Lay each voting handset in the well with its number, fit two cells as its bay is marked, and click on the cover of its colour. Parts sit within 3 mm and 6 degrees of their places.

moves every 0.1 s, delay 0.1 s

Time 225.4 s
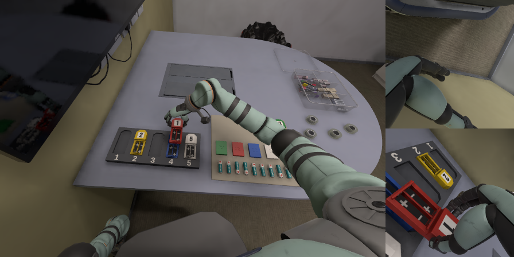C555 R484628345496600502400496504040t513513605i518565605m504566605e570597308 L421717218465505406479402503081t513510603i518411604m503410605e434624238 E483546

R455498492
R455498492501500502500
R456498493
R456498493501501501500
R455498492
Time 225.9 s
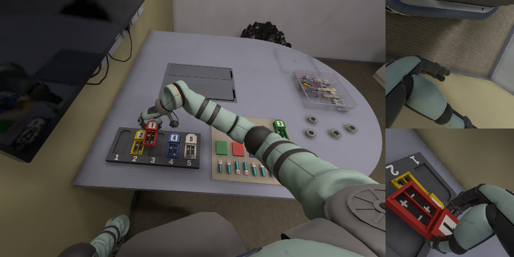C555 R459628342494600503400494505040t513513605i518565605m504566605e549597310 L421717218465505406479402503081t513510603i518411604m503410605e434624238 E483546

R455498492
R457500493501500501500e464483501
R464505494e471481503
R473510496500501502500e476486500
R485512497e484495496
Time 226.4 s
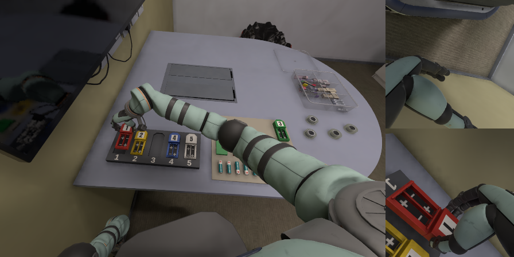C555 R436629338494600503400494506040t513513605i518565605m504566605e529590310 L421717219465505406479402502081t513510603i518411604m503410605e434624238 E483546

R495511499
R500507499
hold
hold
hold
